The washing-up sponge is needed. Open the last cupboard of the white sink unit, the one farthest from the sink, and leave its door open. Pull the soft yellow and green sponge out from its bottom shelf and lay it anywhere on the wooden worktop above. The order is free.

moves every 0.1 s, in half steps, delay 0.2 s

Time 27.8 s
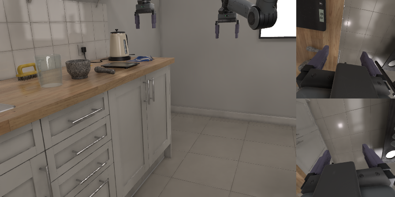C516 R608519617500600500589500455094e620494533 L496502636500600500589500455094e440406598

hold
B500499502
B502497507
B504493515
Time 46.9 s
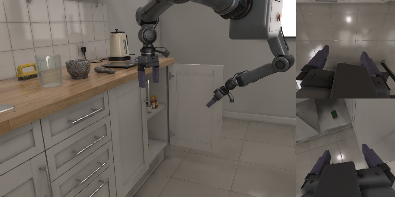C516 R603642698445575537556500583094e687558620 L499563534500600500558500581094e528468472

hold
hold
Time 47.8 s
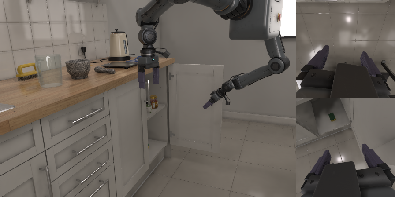C516 R601646699446574539558500581094e685561620 L499565534500600500558500581094e528469473

R500538500e500538500 L500538500e500538500
R500546500e499540502 L500544500e499538502
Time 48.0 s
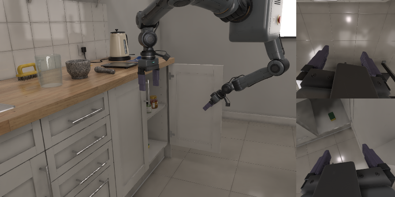C516 R601649699446574539558500581094e685564620 L499569534500600500558500581094e528472473

R500550500e497540503 L500548500e497538503
R500546500e499540502 L500546500e497538503
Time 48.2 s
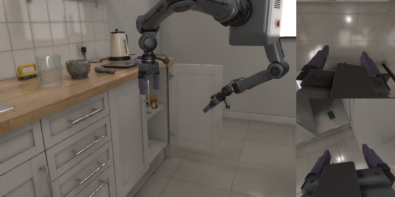C516 R601655699446574539558500581094e685568620 L499575534500600500558500581094e527477473

R500540500e500540500 L499540502e500540500
R500538500e501540498 L500538500e500542500
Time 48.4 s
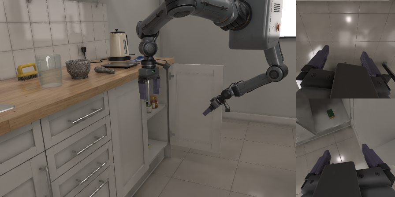C516 R601659699446574539558500581094e685573620 L499579534500600500558500581094e527481473

R500540500e501540498 L500540500e500542500
R500540500e500540500 L500542500e500540500
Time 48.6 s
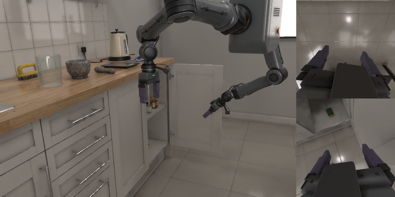C516 R601664699446574539558500581094e685578620 L499583534500600500558500581094e527485473

R500538500e501540498 L500540500e500540500
R500540500e501540498 L500540500e500540500
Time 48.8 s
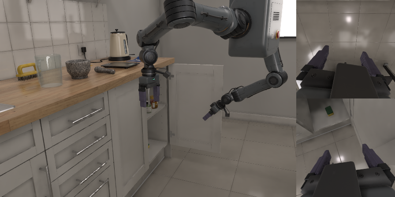C516 R601668699446574539558500581094e685582620 L499588534500600500558500581094e527490473

R500544500e500540500 L500542500e500542500
R500542500e500540500 L500540500e500540500
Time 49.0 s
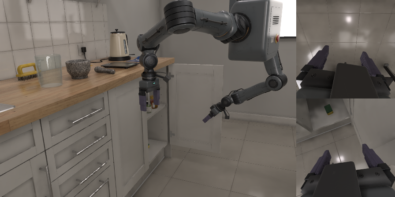C516 R601673699446574539558500581094e685587620 L499592534500600500558500581094e527494473

R500538500e501540498 L500538500e501540498
R500540500e501540498 L500540500e500540500
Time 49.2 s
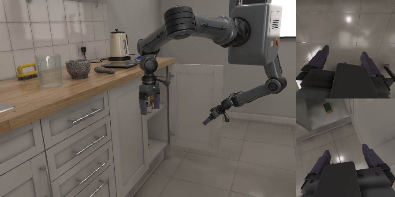C516 R601679699446574539558500581094e685591621 L499598534500600500558500581094e527499473

R500540500e500540500 L502542501e500542500
R500538500e501540498 L500538500e500540500
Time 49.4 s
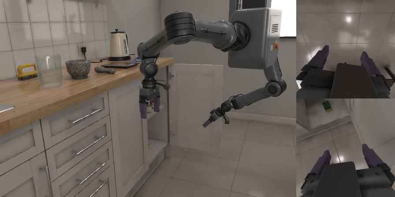C516 R601682699446574539558500581094e685596620 L499601534500600500558500581094e527503473

R500540500e500540500 L500540500e500540500
R500540500e500540500 L500540500e500540500
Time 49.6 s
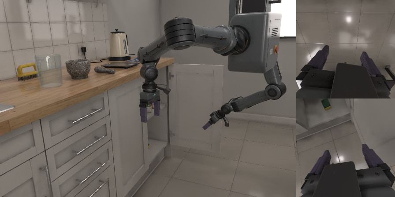C516 R601686699446574539558500581094e685600620 L499606534500600500558500581094e527508473

R500540500e500540500 L500540500e500540500
R500538500e501540498 L500538500e501540498
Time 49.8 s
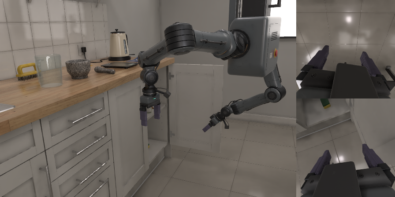C516 R601692699446574539558500581094e685604620 L499611534500600500558500581094e527512473

R500538500e501540498 L500540500e501542498
R500540500e500540500 L500540500e500542500
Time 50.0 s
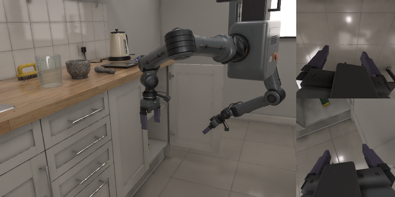C516 R601695699446574539558500581094e685609620 L499615534500600500558500581094e527517473

R500542500e500540500 L500542500e500540500
R500542500e500540500 L500542500e500540500
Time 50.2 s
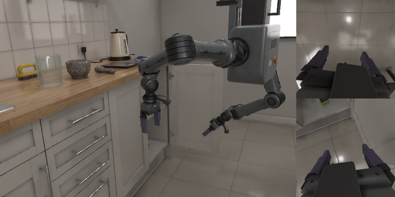C516 R601701699446574539558500581094e685613620 L499620534500600500558500581094e527521473

R500538500e501540498 L500538500e500540500
R500538500e501540498 L500538500e501540498
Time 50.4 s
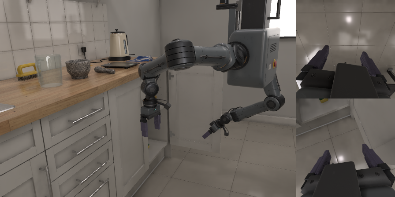C516 R601704699446574539558500581094e685618620 L499624534500600500558500581094e527526473

R500540500e500540500 L500540500e500540500
R500542500e500540500 L500540500e500540500
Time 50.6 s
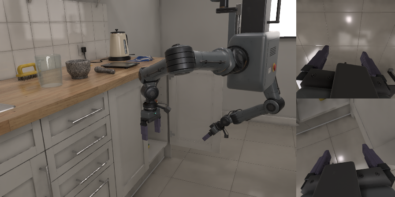C516 R601710699446574539558500581094e685622620 L499629534500600500558500581094e527530473

R500538500e503540500 L500536500e501542498
R500528500e505538497 L500530500e503542497
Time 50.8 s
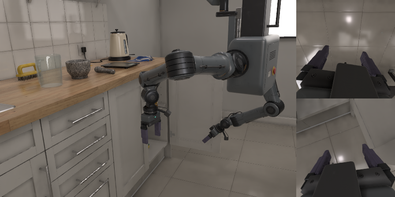C516 R601714699446574539558500581094e685627620 L499634534500600500558500581094e527535473

R500520500e504530495 L500522500e503532497
R501514498e501516498 L500512500e501518498
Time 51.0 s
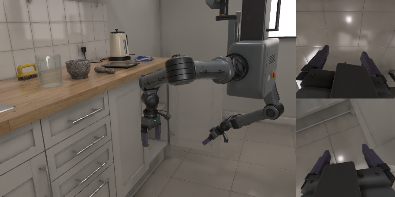C516 R601716699446574539558500581094e685631620 L499636534500600500558500581094e527539473

R500506500
L500502500
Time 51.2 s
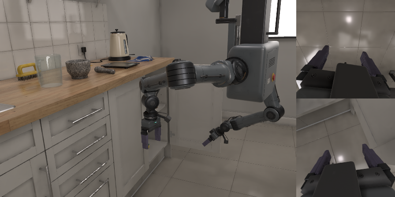C516 R602718699446574539558500581094e686633620 L499637534500600500558500581094e528542473

hold
L500502500
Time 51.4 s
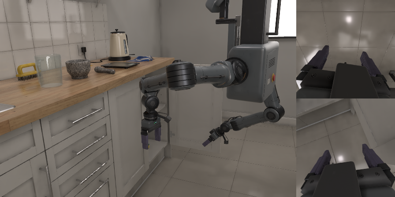C516 R601718699446574539558500581094e686633620 L499637534500600500558500581094e528542473

hold
B501500501
B507498505
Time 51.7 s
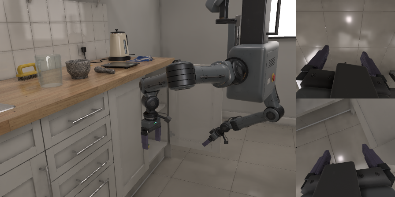C516 R601718699446574539558500581094e685633620 L499638534500600500558500581094e528542473

B517495512
B528492520
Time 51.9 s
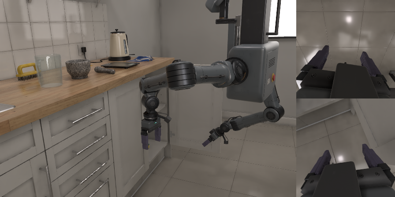C516 R601718699446575539558500582094e684633621 L499638534500600500558500582094e527542473

B538490527
B547488534
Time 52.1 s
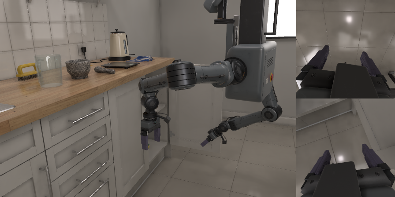C516 R591718704444574537555500584094e680633627 L496638535500600500554500584094e527542475

B555486539
B560485542
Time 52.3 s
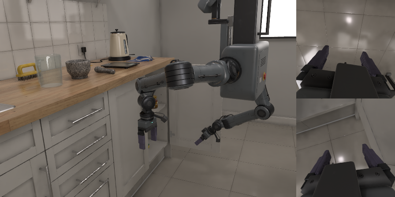C516 R580718709443574534551500586094e670633638 L492638537500600500551500586094e526542477

B562485544
B562485545
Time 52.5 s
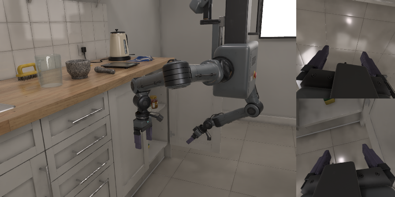C516 R563718716441574531546500589094e657633650 L487638538500600500545500589094e523542481

B561485544
B558486542
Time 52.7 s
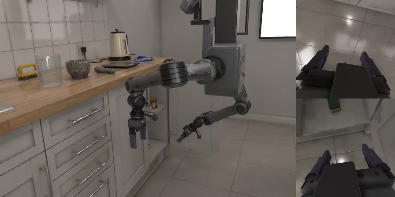C516 R544718722439574526539500592094e643633663 L480638539500600500539500592094e521542485

B552487538
B545489532
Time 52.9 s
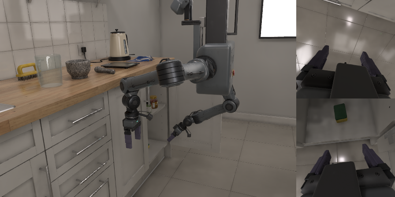C516 R526718726437574522533500594094e629633674 L474638540500600500533500594094e519542488

B536491526
B525493519
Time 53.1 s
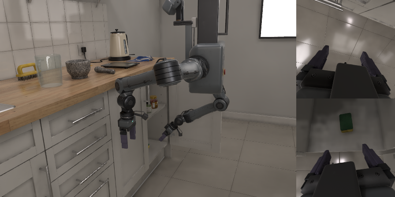C516 R508718730436574518527500596094e617633682 L468638540500600500527500596094e517542491

B514496511
hold
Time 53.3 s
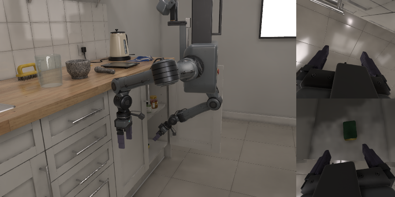C516 R501718730435574517525500597094e609633686 L466637540500600500525500597094e515542492

hold
hold
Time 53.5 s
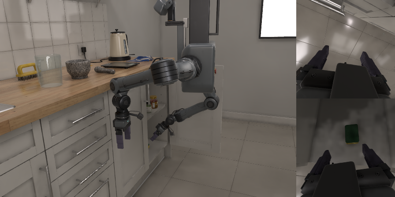C516 R500718730435574516524500597094e608633687 L465638540500600500524500597094e515542492

hold
hold
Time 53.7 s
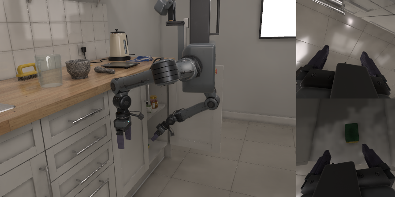C516 R502718729435575516525500597094e608633687 L467638539500600500524500597094e515542492

hold
hold
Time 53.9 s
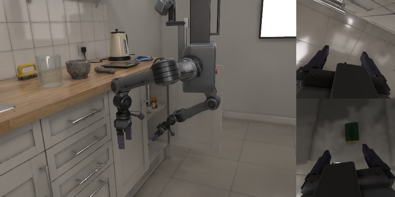C516 R501718730435574517525500597094e608633687 L466638539500600500524500597094e515542492

hold
R487514509500502500500
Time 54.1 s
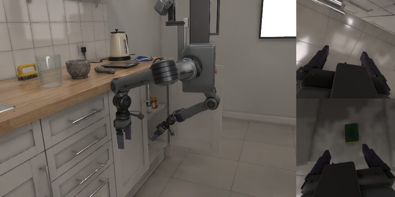C516 R501718730435574517525500597094e608633687 L466638539500600500524500597094e515542492

R469530523501506502500
R451546536501508502500
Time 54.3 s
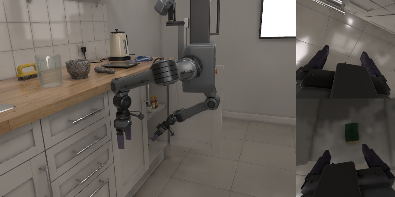C516 R500719730435574517525500597094e606634688 L467638539500600500524500597094e515542492

R442556540501510502500
R440560541501510502500
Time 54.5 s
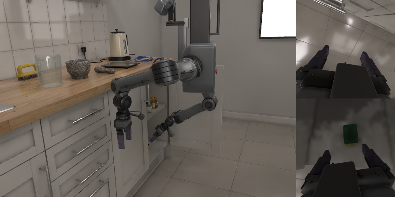C516 R493726735435574520529500596094e600636690 L466638539500600500524500597094e515542492

R447558536500508500500
R454552529500506500500
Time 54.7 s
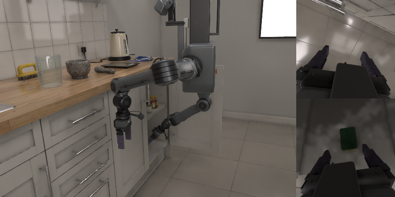C516 R488731739435573522532500595094e589638694 L466638539500600500524500597094e515542492

R463546520500504500460
R471542513499502498460
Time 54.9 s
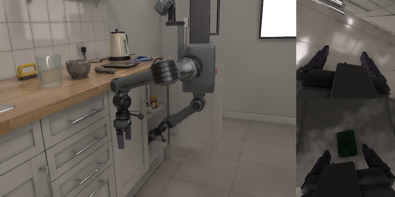C516 R483737742436573523534500594094e579638697 L466638539500600500524500597094e515542492

R476534511499500498460
R487518505
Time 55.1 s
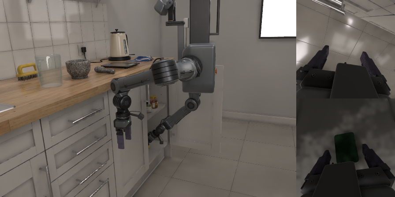C516 R479743744436573524535500594094e571637700 L466638539500600500524500597094e515542492

hold
R504502498500500500461
